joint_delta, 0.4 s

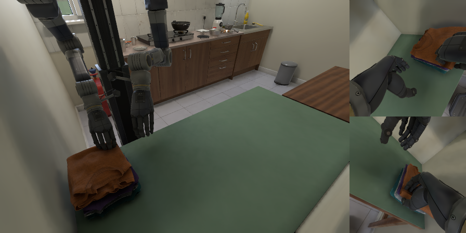R joints 15 -38 -13 103 -12 -17 0, 320 -163 880, 21 -5 -98, 98 1 21, 25, tips 15 27 124, 21 67 125, 4 68 125, -13 66 122, -28 67 110. L joints 3 4 -47 98 -7 -65 17, 385 -48 957, 0 0 -100, -87 49 0, 64, tips 15 -7 124, 21 -86 125, 4 -86 125, -13 -86 122, -27 -89 109. Torso joints 770. Base. Camera 838 -180 1354, -67 42 -61, 54 84 -2

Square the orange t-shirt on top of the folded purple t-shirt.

R499517495503505465500475t501516496i500491498m500495499r500497500l500497500 L500500500500500500500499t500499500i500500500m500500500r500500500l500500500
